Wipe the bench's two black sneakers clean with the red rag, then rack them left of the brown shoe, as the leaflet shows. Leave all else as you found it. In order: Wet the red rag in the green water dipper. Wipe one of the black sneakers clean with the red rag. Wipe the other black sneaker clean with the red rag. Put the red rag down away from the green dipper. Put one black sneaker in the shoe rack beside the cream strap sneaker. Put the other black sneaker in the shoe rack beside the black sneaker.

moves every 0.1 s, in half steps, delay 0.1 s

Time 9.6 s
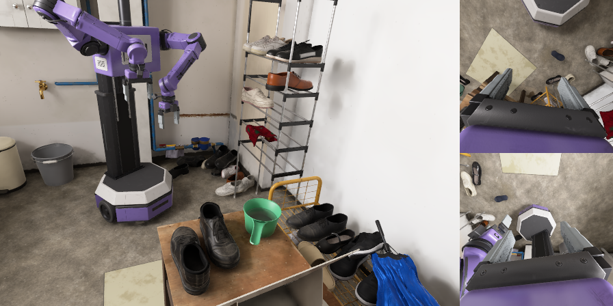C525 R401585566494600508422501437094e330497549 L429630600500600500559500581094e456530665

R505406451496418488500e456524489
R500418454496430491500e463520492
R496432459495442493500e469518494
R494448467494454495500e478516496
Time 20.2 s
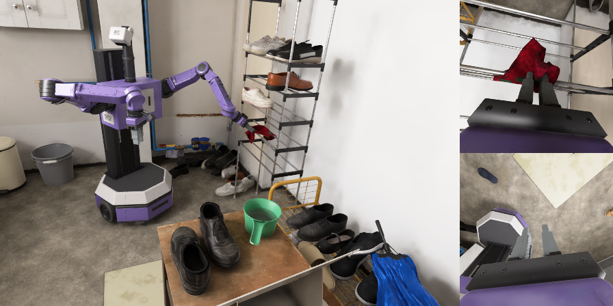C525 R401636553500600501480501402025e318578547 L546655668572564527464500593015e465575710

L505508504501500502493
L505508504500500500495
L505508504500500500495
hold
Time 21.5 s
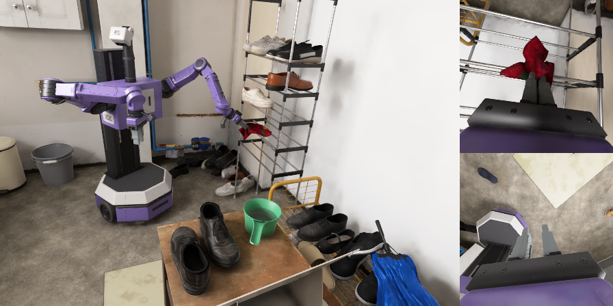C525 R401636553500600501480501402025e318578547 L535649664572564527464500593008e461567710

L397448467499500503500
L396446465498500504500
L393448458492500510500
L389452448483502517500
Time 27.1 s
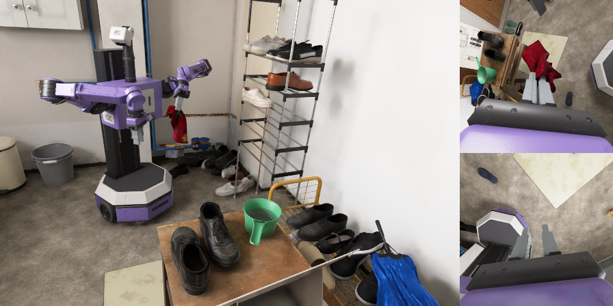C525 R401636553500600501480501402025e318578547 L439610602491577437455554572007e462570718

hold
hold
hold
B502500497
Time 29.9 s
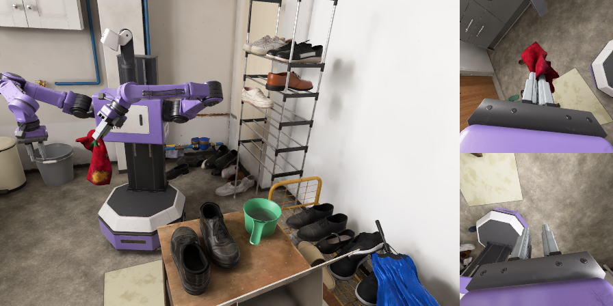C525 R317636500501600501409501458025e262578563 L378610498444577469531554579006e486570549

B504499507
B508499517
B514500530
R503500498 B519500541
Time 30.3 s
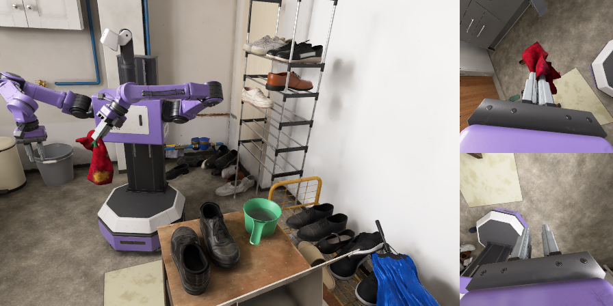C525 R318636497501600500410501457025e262578560 L379610497444577468530554579006e487571548

L503500501 B523500552
B527501561
R502500499 L503498501 B531502571
B534502579
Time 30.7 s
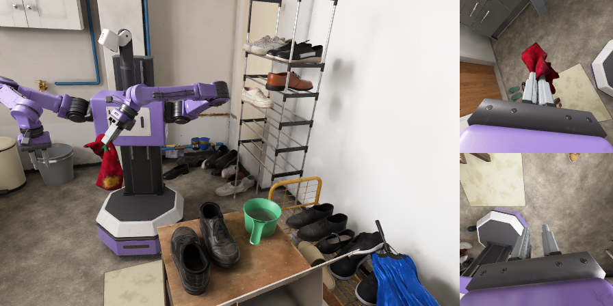C525 R333636482501600501416501446025e270578537 L394610488448577462520554582006e494571552

L503500498 B536503584
B539503589
L501500502500498500500 B541504592
R502500499 B542504593
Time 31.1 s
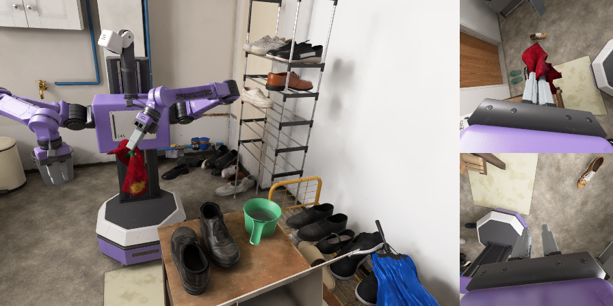C525 R363636460501600501429501430025e290577501 L421610480458577452503554584006e505571564

B542504595
B542504591
B541504588
B540504586
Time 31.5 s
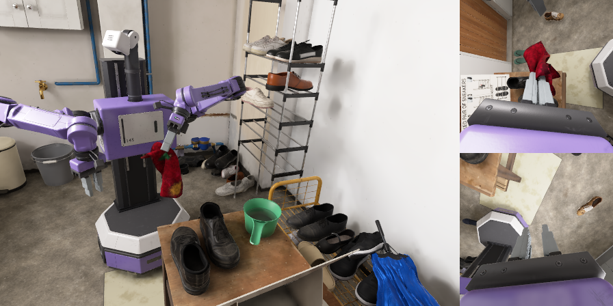C525 R401636444501600501448502414025e322577465 L453609477472577443482554582006e515571578

B537504580
B534503573
B531503568
B527503558
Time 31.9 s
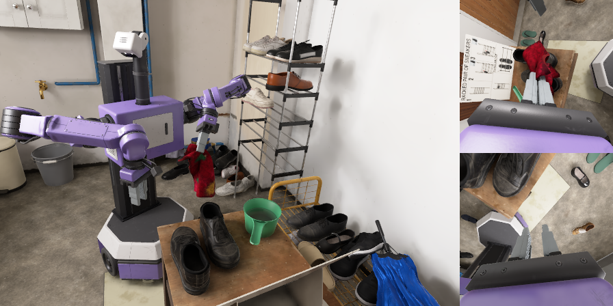C525 R440636438500600501469501405025e359577440 L483609482485577438464554576006e521571593

B523502548
L499500498 B518502537
R499502498 B513501526
R499502498 B508501517
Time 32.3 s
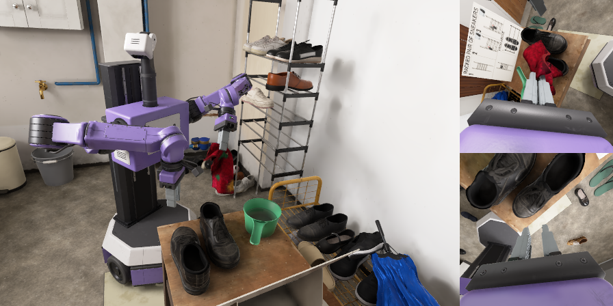C525 R466636438500600501483501401025e384577429 L502609488494577436453554570006e522571604

R497502499 L499502498 B504501507
hold
hold
hold
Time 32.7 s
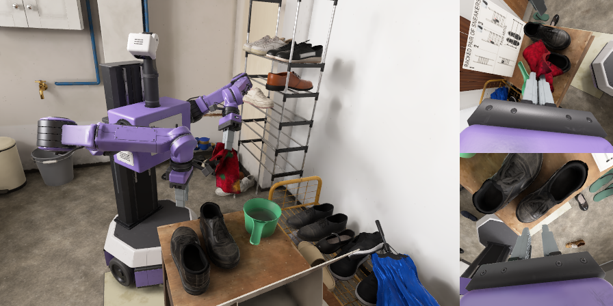C525 R470636439500600501486501401025e389577427 L505609489496577436451554568006e523571606

R503502498
hold
hold
R503504501
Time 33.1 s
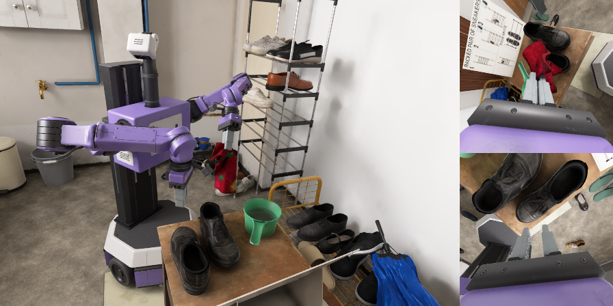C525 R470636439500600501486501401025e389578427 L505609489496577436451554568006e523571606

R503504501
hold
hold
hold
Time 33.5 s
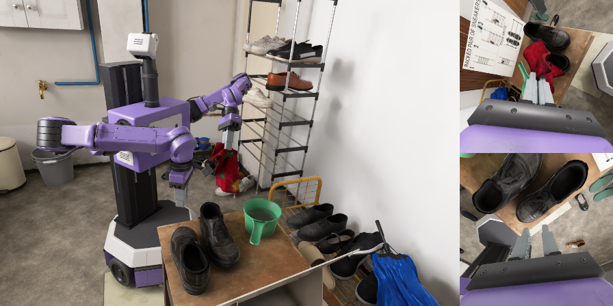C525 R470636439500600501486501401025e389577427 L505609489496577436451554568006e522571606

hold
hold
hold
hold
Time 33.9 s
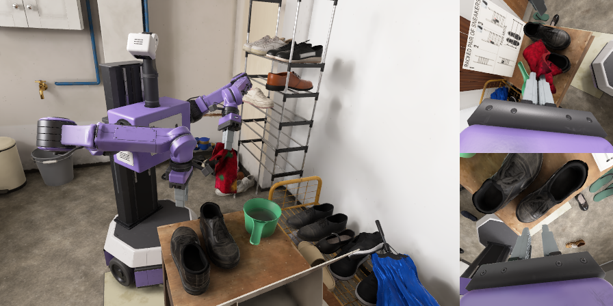C525 R470636439500600501486501401025e389577427 L505609489496577436451554568006e522571606

hold
hold
hold
hold
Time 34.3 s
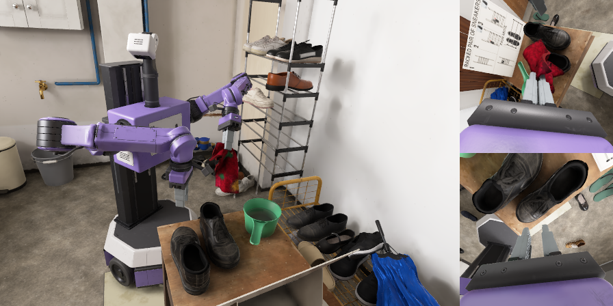C525 R470636439500600501486501401025e389577427 L505609489496577436451554568006e522571606

hold
hold
hold
hold
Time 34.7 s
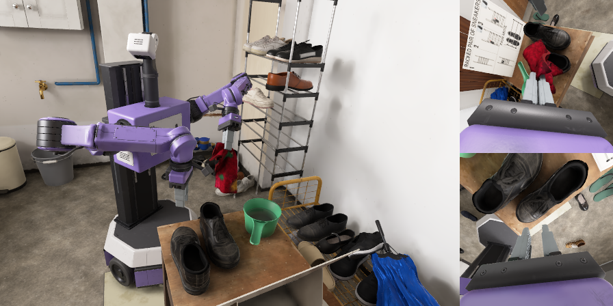C525 R470636439500600501486501401025e389578427 L505609489496577436451554568006e522571606

hold
hold
hold
hold
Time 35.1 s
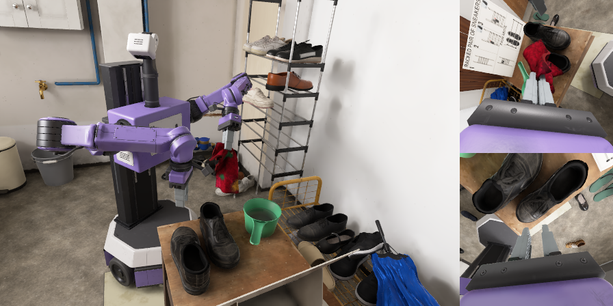C525 R470636439500600501486501401025e389578427 L505609489496577436451554568006e522571606

hold
hold
hold
hold
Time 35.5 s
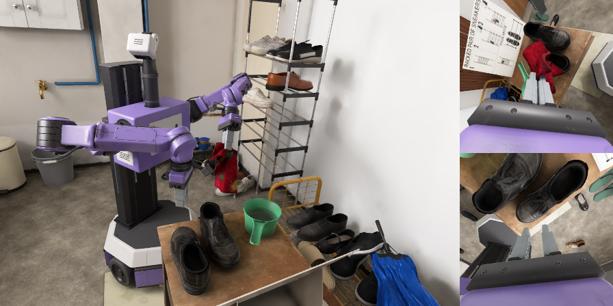C525 R470636439500600501486501401025e389577427 L505609489496577436451554568006e522571606

hold
hold
hold
hold
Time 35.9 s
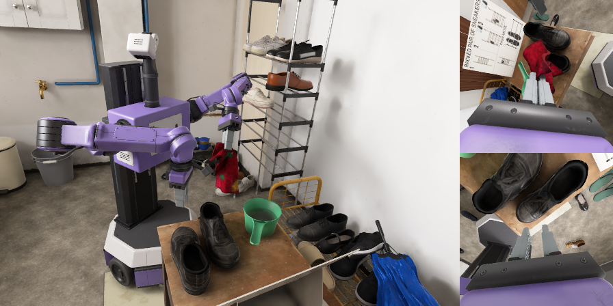C525 R470636439500600501486501401025e389577427 L505609489496577436451554568006e522571606

R508516487500492500500 L520512494509504499500
R517530471500484500500 L542522488521510495500
R529552451500472500500 L573538479536518492500
R538566435500464500500 L595546473546522490500
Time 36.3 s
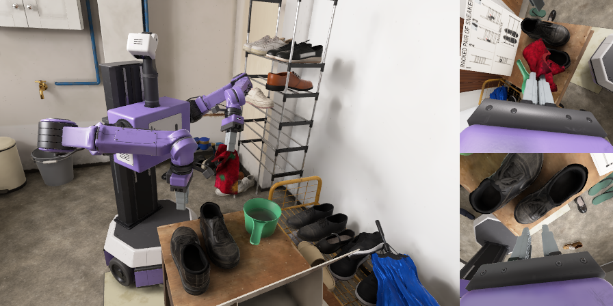C525 R472638436500600501492501400025e390578426 L509611488495581442455550574006e523571603

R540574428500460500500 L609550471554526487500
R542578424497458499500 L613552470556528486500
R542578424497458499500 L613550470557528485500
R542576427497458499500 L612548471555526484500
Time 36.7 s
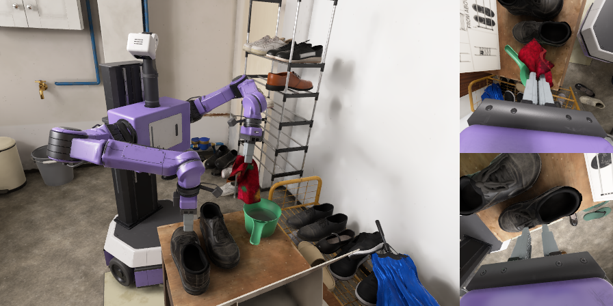C525 R479651424499600501516501401025e397584424 L527620484494596471471526592006e522570584

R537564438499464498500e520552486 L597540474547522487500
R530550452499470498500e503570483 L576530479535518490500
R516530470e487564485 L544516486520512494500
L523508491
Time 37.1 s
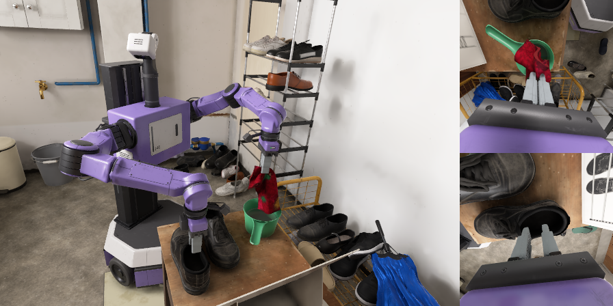C525 R484661414499600501536501407025e404592422 L543626480498600497484502599006e514576559

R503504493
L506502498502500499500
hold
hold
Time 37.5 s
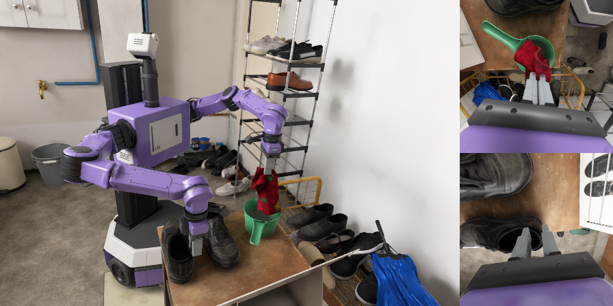C525 R485662413500600500537500407025e404597421 L544626480500600500486500599006e512578555

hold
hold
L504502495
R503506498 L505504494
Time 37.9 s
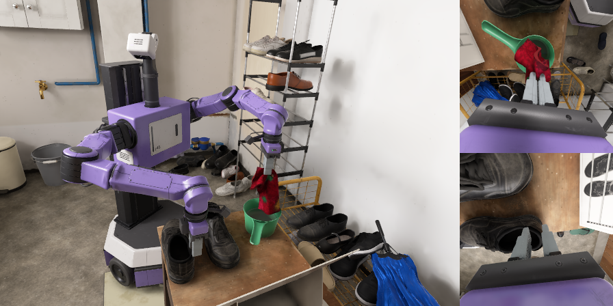C525 R485662413500600500537500407025e404597421 L544626480500600500486500599006e512578554

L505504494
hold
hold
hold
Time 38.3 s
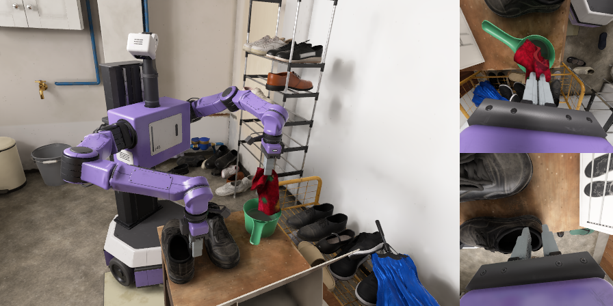C525 R485662413500600500537500407025e404597421 L544627479500600500486500599006e512578554

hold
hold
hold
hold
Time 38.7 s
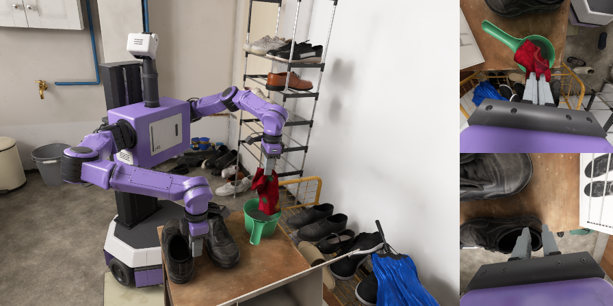C525 R485662413500600500537500407025e404597421 L544627479500600500486500599006e512579554

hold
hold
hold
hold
